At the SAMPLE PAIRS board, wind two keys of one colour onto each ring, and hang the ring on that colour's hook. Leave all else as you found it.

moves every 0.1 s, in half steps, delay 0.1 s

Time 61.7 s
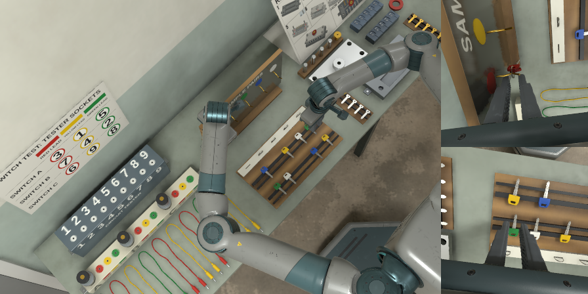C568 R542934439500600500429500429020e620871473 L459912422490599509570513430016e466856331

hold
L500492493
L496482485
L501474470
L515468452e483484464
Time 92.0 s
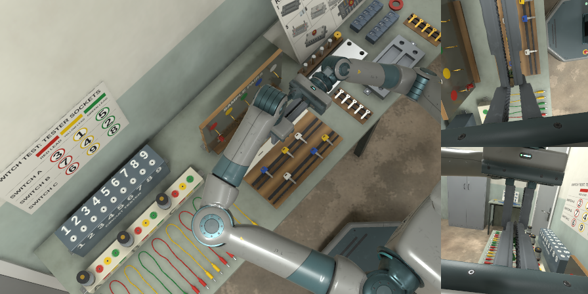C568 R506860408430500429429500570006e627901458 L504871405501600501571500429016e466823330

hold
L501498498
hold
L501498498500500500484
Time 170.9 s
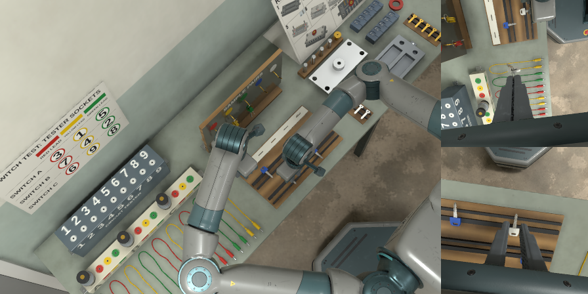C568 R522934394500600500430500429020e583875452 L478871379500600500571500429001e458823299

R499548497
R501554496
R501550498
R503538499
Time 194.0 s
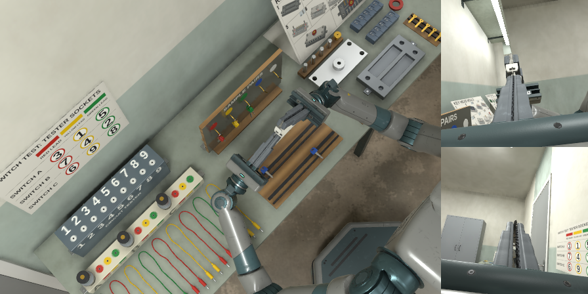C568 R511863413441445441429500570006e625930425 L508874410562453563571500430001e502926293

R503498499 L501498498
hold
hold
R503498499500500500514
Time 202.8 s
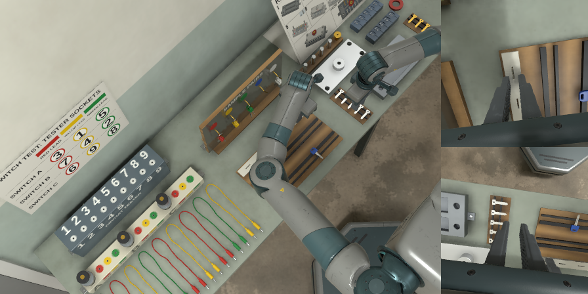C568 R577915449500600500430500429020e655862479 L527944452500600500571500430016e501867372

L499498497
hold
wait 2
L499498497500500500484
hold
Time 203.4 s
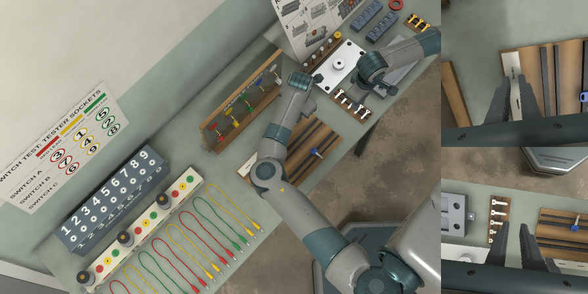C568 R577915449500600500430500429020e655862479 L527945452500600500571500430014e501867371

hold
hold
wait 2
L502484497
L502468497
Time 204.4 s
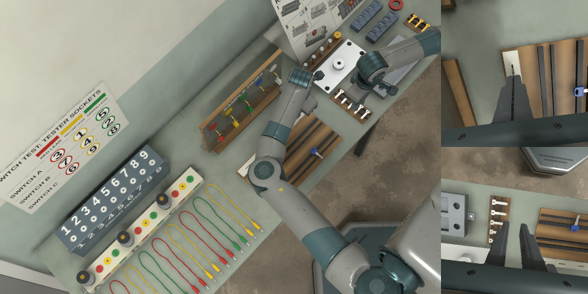C568 R577915449500600500430500429020e655862479 L527937452500600500571500430001e500863371

R490502486 L467362434e433428457
R476508471 L458362416e424428441
R458516452 L449368400
R441524433 L445372392
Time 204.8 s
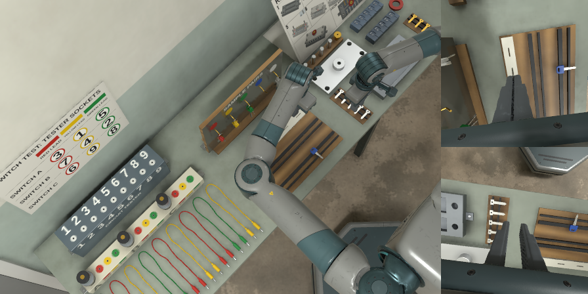C568 R575916447500600500430500429020e650864478 L522914442499600501571501430001e486848362

R426532416e395516491 L444378387
R417538405500498500500e378514484 L443380384e431436409
R412542399 L443382384e435414400
R412546399 L443384384e444410401
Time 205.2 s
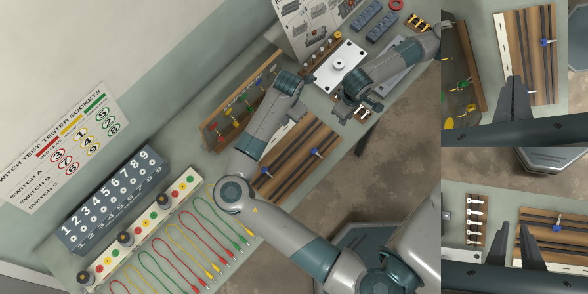C568 R564921436500600500430500429020e637866477 L514896427500600501571501430001e476841351

R420548407 L446390391e452406400
R432550422 L452400400e463412405
R451544440 L463420419e474432422
R467536460 L474442442e484456445
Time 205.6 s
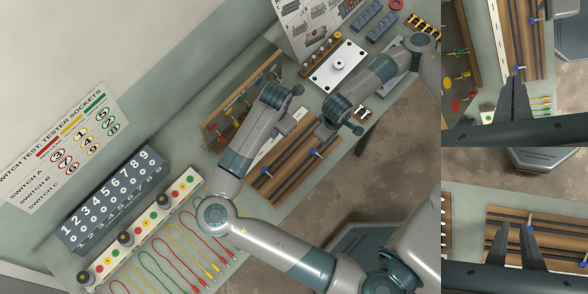C568 R551929421501600500430500428020e618872471 L504878410499600501571501430001e467825334

R481520478 L486466467
hold
hold
hold
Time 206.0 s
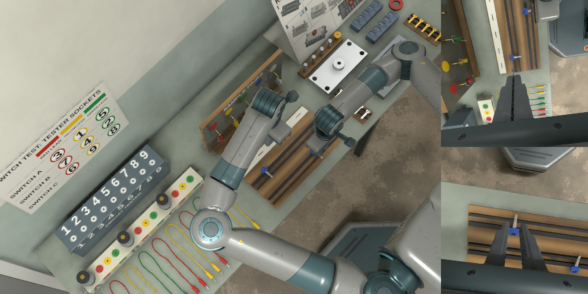C568 R546934416501600500430500428020e612876468 L501871402500600500571500430001e465820327

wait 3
R503498499 L503498499
hold
hold
R501514498
R499530497502502501500
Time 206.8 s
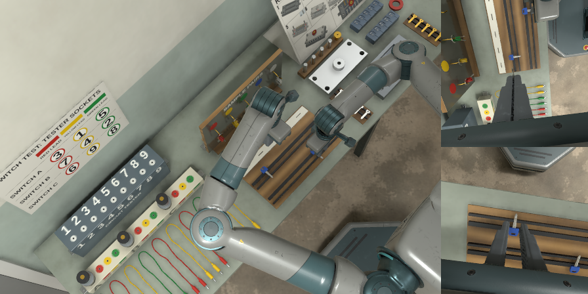C568 R546934416500600500430500428020e612876468 L501871402500600500571500430001e465819327

R501548496
R501554496502504501500
R501550496
R501538498
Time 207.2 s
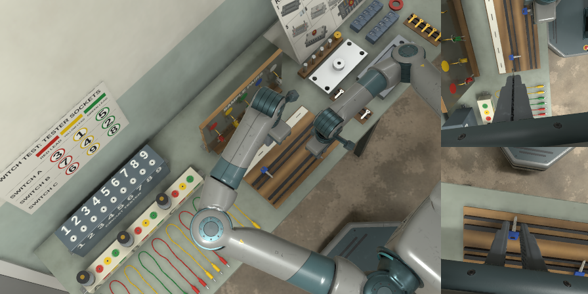C568 R546940416500600500430500429020e613879467 L501871402500600500571500430001e465819327

R501522498
hold
hold
hold
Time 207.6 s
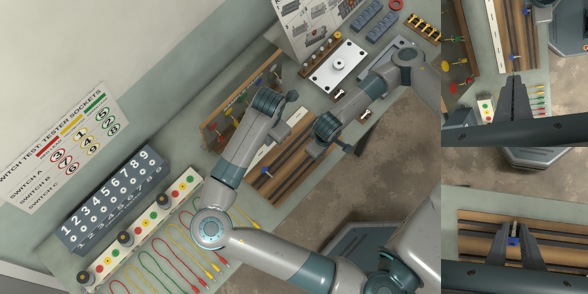C568 R546945416500600500429500430020e614882466 L501871402500600500571500430001e465819327

hold
R501502498500500500480
hold
hold
hold
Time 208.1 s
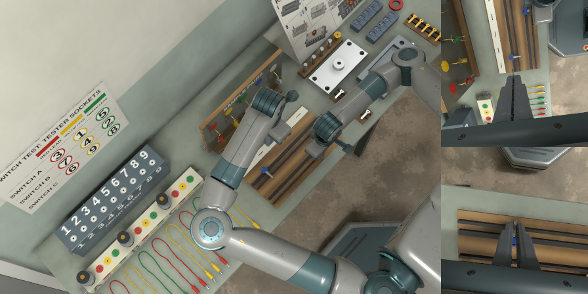C568 R546945416500600501429500430006e614882466 L501871402500600500571500430001e465819327

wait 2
R501482498 L507498504
R501456498498500499500 L510498510
R500418500490506500500 L515498513
R500388500478514500500 L515498510
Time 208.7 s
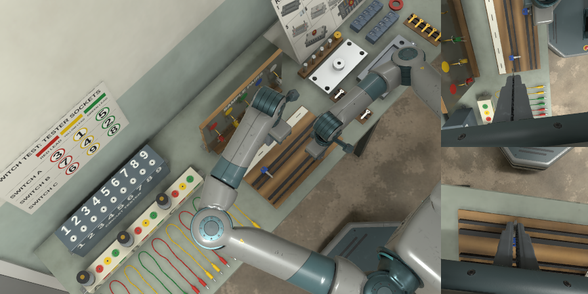C568 R546943416500600500429500430006e614881466 L501871403500600500571500430001e465819328

R496376502461528500500 L512498508
R493376503445538499500
R488386504433546498500
R486394507426550498500
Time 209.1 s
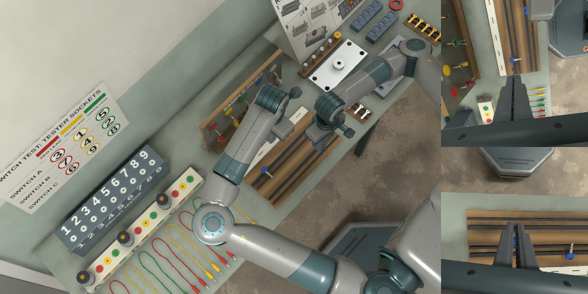C568 R545925416498599483421488440006e617875470 L503871405500600500571500430001e466819330

R483402508425552500500
R480404508425552500500 L502498497
R474400506425552500500
R469396506425552500500
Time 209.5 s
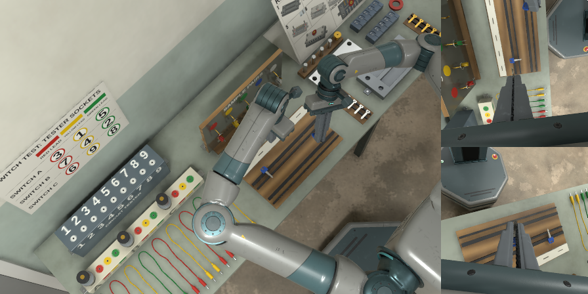C568 R542906418486581443407469478006e632876473 L503871405500600500571500430001e466819330

R461390505426554498500
R451384501425554497500
R442376497425556497500
R429366490425556497500
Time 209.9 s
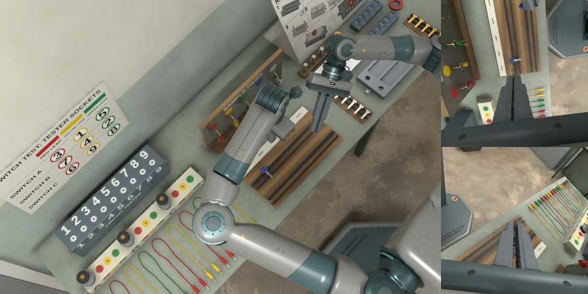C568 R536891419469557424406468515006e638879473 L503871405500600500571500430001e466819330

R418358485426556498500
R408356479429554498500
R404370471434548501500
R407394463441542501500
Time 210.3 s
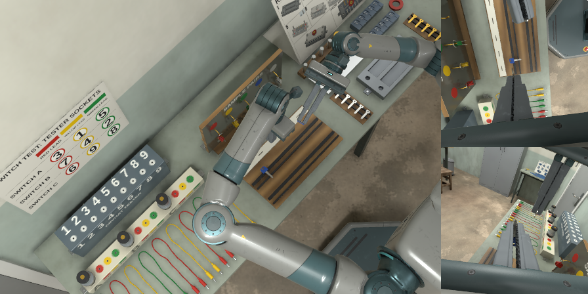C568 R524869417445525421417484553006e640883471 L503871405500600500571500430001e466819330

R422436459456528504500
R443472459471516507500
R467494470
hold
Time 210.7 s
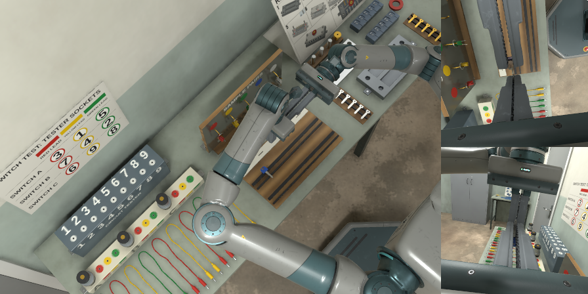C568 R510855412431503428428500570006e635887469 L503871405500600500571500430001e466819330

R497498493499500502500
hold
hold
hold
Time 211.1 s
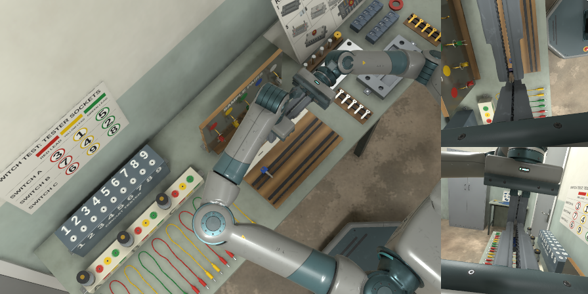C568 R508856410430500429429500570006e633889467 L503871405500600500571500430001e466819330

hold
R501500496
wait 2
R492500490
R485502483
R482506480
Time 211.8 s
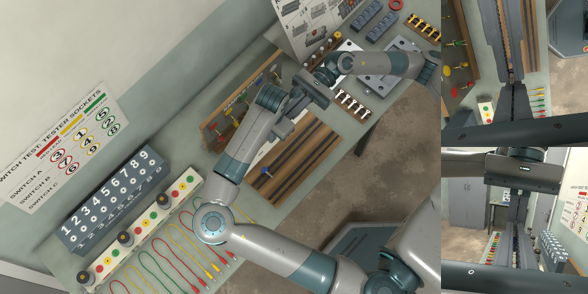C568 R508856409430500429429500570006e633890467 L503871405500600500571500430001e466819330

R487508484
R492512490
R499514494
R499516497
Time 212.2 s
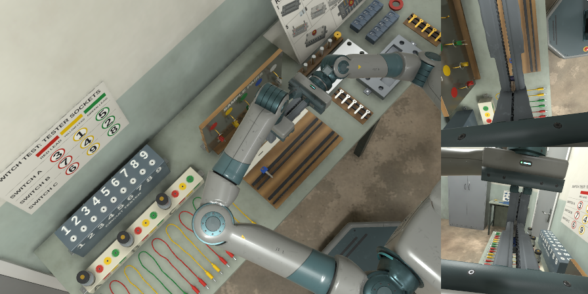C568 R505858407430500429429500570006e630890466 L503871405500600500571500430001e466819330

R501516498
R501514498
R501510498
hold
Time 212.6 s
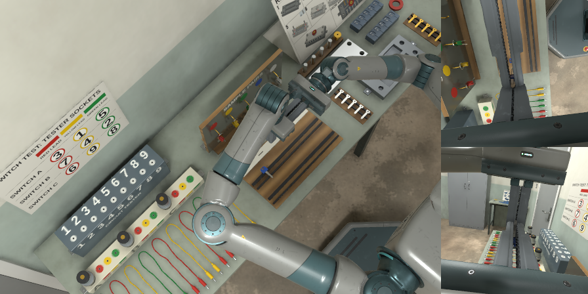C568 R505860407430500429429500570006e631892465 L503871405500600500571500430001e466819330

hold
hold
R503500499
R504498501500500500500
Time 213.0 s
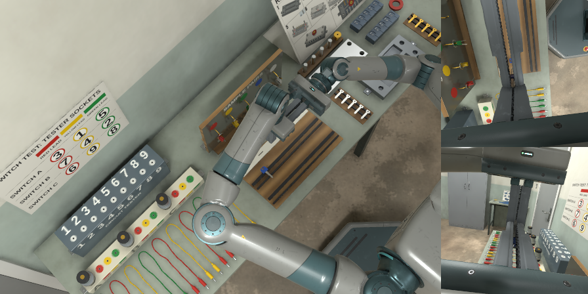C568 R505860407430500429429500570006e631892465 L503871405500600500571500430001e466819330

R505498503494500505500
R508498506487500513500
R512498508476500525500
R515500510466500532500
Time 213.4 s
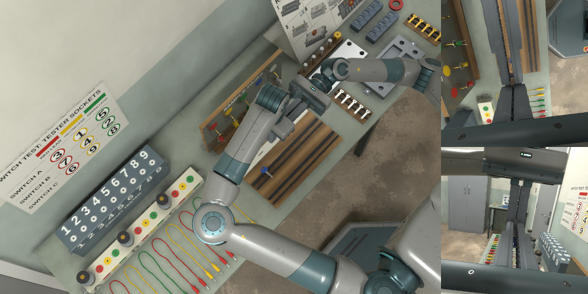C568 R506860408430491429428500570006e632898461 L503871405500600500571500430001e466819330

R517502511460500538500e490636380
R515504513459500540500e480632366
R514506512465502534500
R510504510472502527500
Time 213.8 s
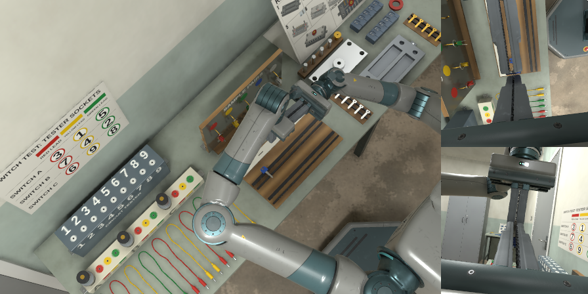C568 R508861410435465433428500570006e631915447 L503871405500600500571500430001e466819330

hold
hold
R503498499498500503500
hold
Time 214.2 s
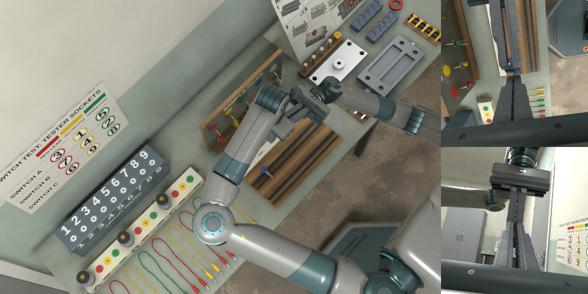C568 R509862411438453437429500570006e629924436 L503871405500600500571500430001e466819330

hold
hold
R501498498500500500514
hold
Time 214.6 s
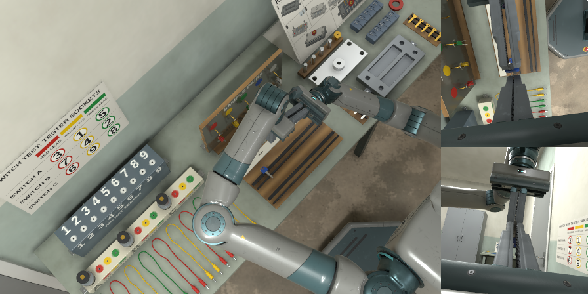C568 R509862411438453437429500570007e628924435 L503871405500600500571500430001e466819330

hold
hold
hold
hold
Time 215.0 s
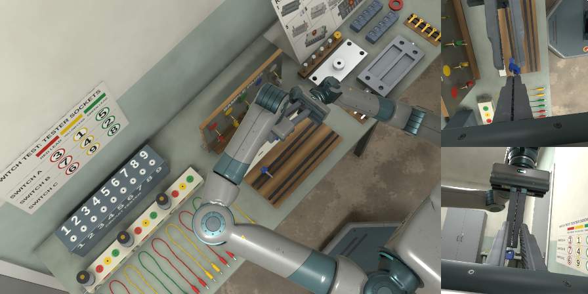C568 R509862411438453437429500570020e628924435 L503871405500600500571500430001e466819330

R509502504 L497498493
R520510516 L488498485
R534528528507496500500 L476498471
R546548539519492501500 L462498457
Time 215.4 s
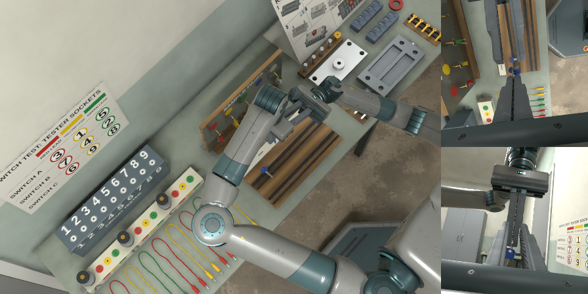C568 R511863413438453437429500570020e629924435 L502871404500600500571500430001e466819329

R547564534535484502500 L449498443
R540574520552478502500 L438500431
R527578504564472502500 L431500424
R518578495571470502500 L426500421e479506410
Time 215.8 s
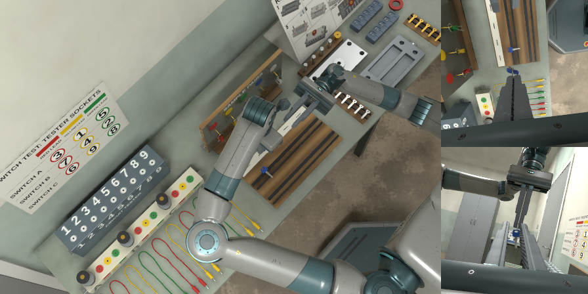C568 R518873418444467424423486562020e634920442 L493871395500600500571500430001e462821320

R514578490574468502500 L427498419
R511576491575468500500 L427496419
R510574490575468500500e442422550 L434498423
R507574490577468501500 L438498431
